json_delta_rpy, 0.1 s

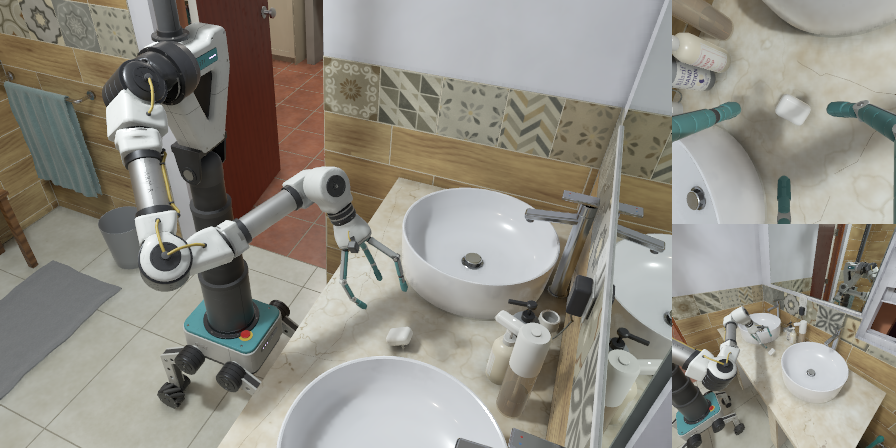R 595 -158 170, 48 -1 -88, -88 0 -48, 103, tips 0 -58 199, 50 29 200, -50 29 199. Base. Camera 853 -1000 1058, -32 72 -62, 91 41 0

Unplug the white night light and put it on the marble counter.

{"arm": {"position": {"x": -0.3, "y": 0.1, "z": 1.6}}}
